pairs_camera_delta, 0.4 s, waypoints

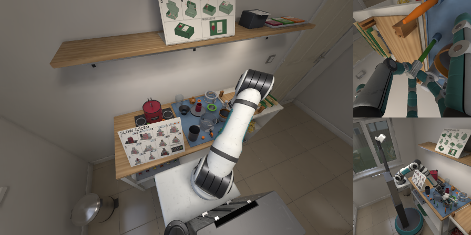R 514 -87 1035, 45 2 89, -76 -51 40, 16, tips 0 -15 145, 105 -34 136, 9 14 145, -9 13 145, -105 -34 136. Base. Head -20 52. Camera 913, 0 -61 -79

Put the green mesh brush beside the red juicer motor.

position x=-8 y=-25 z=-42 rotation rx=-3.7 ry=+3.3 rz=-5.8 grip=-15 thumb thumb_x=+0 thumb_y=+23 thumb_z=-16 index index_x=-5 index_y=+2 index_z=+4 middle middle_x=-13 middle_y=-19 middle_z=-14 ring ring_x=+12 ring_y=-18 ring_z=-13 little little_x=+5 little_y=+2 little_z=+4 | base forward=+0 left=+1 turn_left=+0.0
